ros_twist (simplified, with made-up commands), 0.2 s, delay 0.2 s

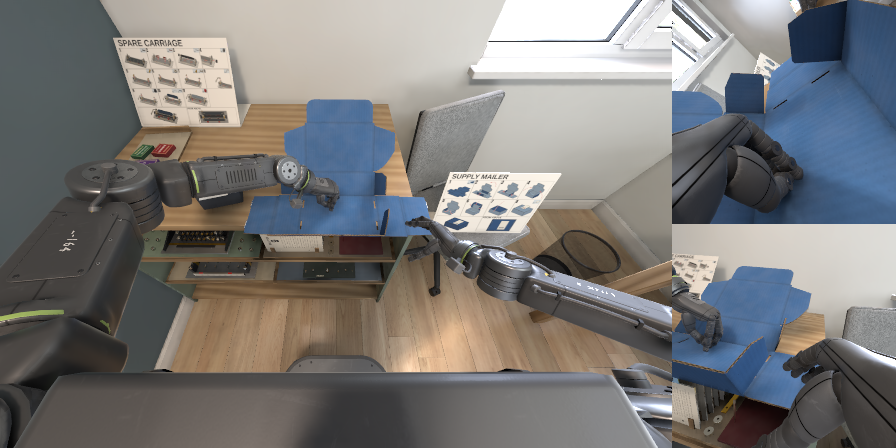R 417 -190 858, 23 62 -75, 97 -8 24, 81, tips 12 -7 104, 17 86 105, 4 86 106, -11 87 102, -24 86 87. L 565 15 814, 3 -9 -100, -30 95 -10, 0, tips 12 -39 99, 21 -38 104, 3 -40 104, -10 -42 102, -23 -44 92. Base. Head 0 54. Camera 124 -1 1340, 58 0 -81, 0 -100 0

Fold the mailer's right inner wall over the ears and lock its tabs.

right_twist: {linear: {x: -0.009, y: -0.061, z: -0.077}, angular: {x: 0.38, y: 0.24, z: -0.57}}
right_gripper: {position: 0.081}
right_thumb: {thumb_x: 0.000, thumb_y: 0.000, thumb_z: 0.000}
right_index: {index_x: 0.000, index_y: 0.000, index_z: 0.000}
right_middle: {middle_x: 0.000, middle_y: 0.000, middle_z: 0.000}
right_ring: {ring_x: 0.000, ring_y: 0.000, ring_z: 0.000}
right_little: {little_x: 0.000, little_y: 0.000, little_z: 0.000}
left_twist: {linear: {x: 0.000, y: 0.000, z: 0.000}, angular: {x: 0.00, y: 0.00, z: 0.00}}
left_gripper: {position: 0.000}
left_thumb: {thumb_x: 0.005, thumb_y: 0.001, thumb_z: 0.000}
left_index: {index_x: 0.000, index_y: 0.000, index_z: 0.000}
left_middle: {middle_x: 0.000, middle_y: 0.000, middle_z: 0.000}
left_ring: {ring_x: 0.000, ring_y: 0.000, ring_z: 0.000}
left_little: {little_x: 0.000, little_y: 0.000, little_z: 0.000}
cmd_vel: {linear: {x: 0.000, y: 0.000}, angular: {z: 0.00}}
head: {pan: 0.00, tilt: 0.00}
